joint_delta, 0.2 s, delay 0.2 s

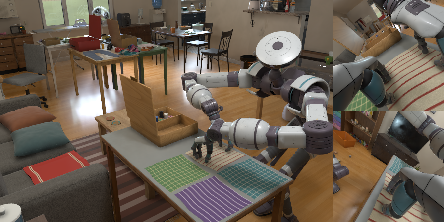R joints 119 43 -90 125 97 -54 -25, 526 27 21, 0 1 -100, -20 98 1, 40, tips 21 28 153, 30 88 155, 6 89 154. L joints 129 49 -101 108 104 -46 -27, 704 77 21, 1 -1 -100, -20 98 -1, 40, tips 21 -28 153, 30 -88 155, 6 -89 154. Torso joints 264. Base. Camera 1440 1294 915, -36 -84 -40, -91 41 -3

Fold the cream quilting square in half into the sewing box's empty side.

R493507500498504503487474t502521496i500486498m500494499 L496506501501502501494476t502482496i500513497m500507498 B500500500
